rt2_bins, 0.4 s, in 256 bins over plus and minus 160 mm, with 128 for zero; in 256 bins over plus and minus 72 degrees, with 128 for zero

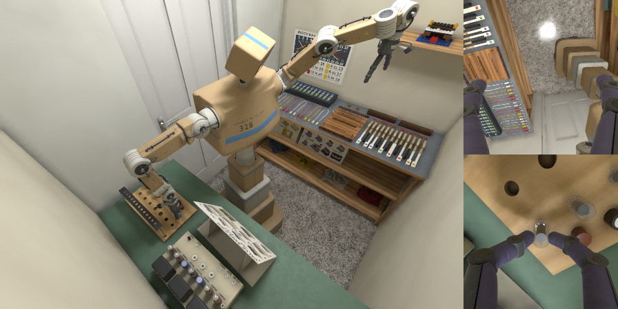R 22 -525 61, 0 0 -100, -88 47 0, 14, tips 0 -15 145, 0 16 146. L 388 436 696, 0 0 -100, 0 -100 0, 126, tips 0 75 146, 0 -74 147. Base. Camera 740 -588 1227, -56 37 -74, 61 79 -7

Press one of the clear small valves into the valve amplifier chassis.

0 147 126 154 128 128 130 254 128 129 127 128 126 127 128 128 128 128 128 128 0 128 128 128 128 128 128 128 128 128
